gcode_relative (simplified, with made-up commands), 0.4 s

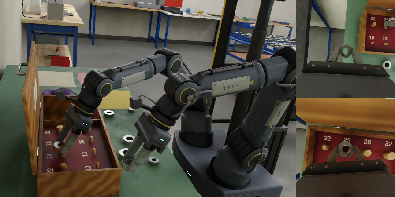R 668 104 102, 46 10 -88, 20 -98 0, 49. L 512 329 181, 47 -1 -88, 0 -100 1, 41. Base. Camera 715 956 616, -32 -88 -37, -95 29 12

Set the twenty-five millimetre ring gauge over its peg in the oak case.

T1 G91 G1 X-0.1 Y0.7 Z-10.4 A0.0 B0.0 C0.0 S40.0
T2 G91 G1 X0.0 Y0.0 Z0.0 A0.0 B0.0 C0.0 S30.8
